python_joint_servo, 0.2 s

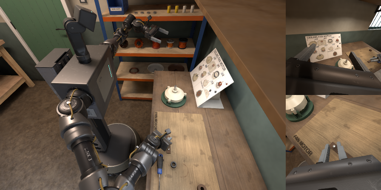R joints 82 58 -110 125 -20 -24 -94, 501 -191 855, 48 56 -68, 76 -65 0, 24. L joints -5 78 53 140 -59 -3 -71, 453 393 1207, 89 -40 -22, -43 -89 -13, 110. Torso joints 683. Base. Camera 421 -573 1628, -10 68 -73, 99 10 -4
right.servo_j([1.439, 1.004, -1.920, 2.182, -0.344, -0.410, -1.635])
right.gripper.move(0.024)
left.servo_j([-0.084, 1.357, 0.929, 2.443, -1.034, -0.047, -1.242])
left.gripper.move(0.110)
torso.move(0.683)
base.move(0.000, 0.000, 0.000)

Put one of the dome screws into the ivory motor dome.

right.servo_j([1.415, 0.985, -1.927, 2.153, -0.309, -0.406, -1.661])
left.servo_j([-0.085, 1.354, 0.929, 2.444, -1.035, -0.047, -1.243])
torso.move(0.684)
